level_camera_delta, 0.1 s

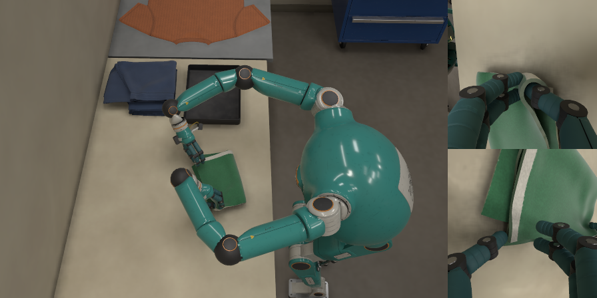R -107 1611 1098, 38 80 -46, 48 -60 -64, 32, tips 0 -27 145, 12 24 146, -12 21 147. L -25 1607 898, 50 86 6, -86 51 -11, 0, tips 0 9 147, 12 -7 147, -12 -7 148. Base. Camera 1651, 0 81 58, 100 0 0

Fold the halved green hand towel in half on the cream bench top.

R500499500506507504514t500494500i500507500m500511500 Lt500487494i500509496m500511495
